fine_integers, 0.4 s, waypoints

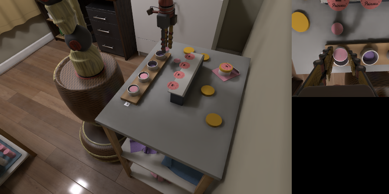R 460 39 89, 0 0 -100, -38 -93 0, 36. Base. Camera 476 -729 601, -12 64 -76, 99 10 -7
45991,3900,8941,-30808,6056,-49,3639,0,0,0

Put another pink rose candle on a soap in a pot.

43086,5004,7807,-30921,5963,-123,3259,77,31,1
